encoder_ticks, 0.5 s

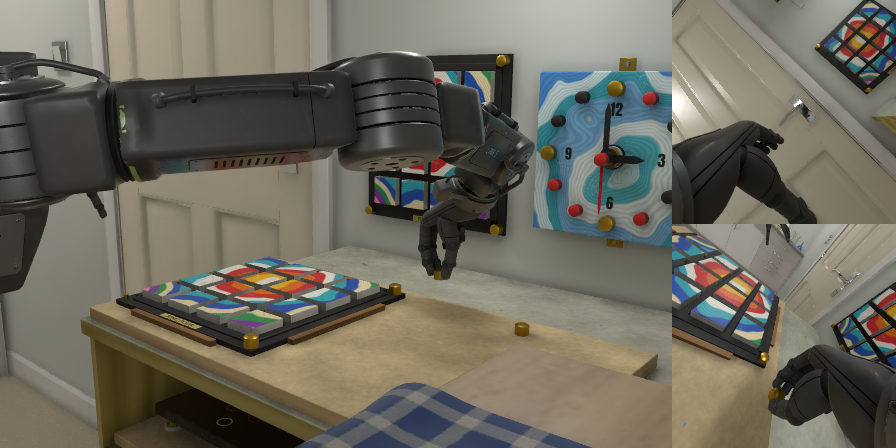R joints 97 43 -112 61 138 -58 -68, 621 -252 72, 1 0 -100, 34 94 0, 11, tips 13 26 104, 20 49 105, 5 50 105, -8 34 50, -18 33 45. L joints -21 52 22 128 21 -32 37, 500 379 130, 71 0 -71, -71 0 -71, 81, tips 13 10 103, 18 -89 104, 3 -90 105, -11 -90 102, -24 -88 86. Torso joints 630. Base. Camera -187 -801 344, 72 66 -21, 68 -74 -1
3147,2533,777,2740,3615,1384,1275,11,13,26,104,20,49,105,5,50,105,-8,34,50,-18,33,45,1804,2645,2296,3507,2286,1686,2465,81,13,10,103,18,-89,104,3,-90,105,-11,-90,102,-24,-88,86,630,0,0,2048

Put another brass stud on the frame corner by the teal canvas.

3190,2425,750,2835,3583,1481,1443,0,14,37,101,19,43,103,5,44,103,-8,34,47,-18,34,44,1804,2646,2296,3507,2287,1686,2465,81,13,10,103,18,-89,104,3,-90,105,-11,-90,102,-24,-88,86,629,0,0,2048
